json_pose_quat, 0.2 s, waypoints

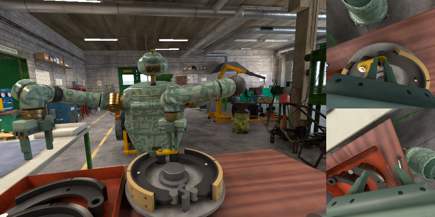R 509 -414 153, -1 -1 -100, -99 14 0, 74. L 428 75 107, -1 0 -100, 43 90 -1, 17. Base. Camera 1040 13 358, -99 4 -14, 5 100 -4
{"right": {"position": [0.509, -0.414, 0.153], "rotation": [0.004, 0.655, -0.756, 0.001], "gripper": 0.074}, "left": {"position": [0.428, 0.075, 0.107], "rotation": [0.005, -0.222, -0.975, 0.003], "gripper": 0.017}, "base": [0.000, 0.000, 0.000]}

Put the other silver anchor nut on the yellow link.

{"right": {"position": [0.510, -0.413, 0.153], "rotation": [0.005, 0.655, -0.756, 0.001]}, "left": {"position": [0.432, 0.077, 0.106], "rotation": [0.001, -0.459, -0.888, -0.001], "gripper": 0.000}}
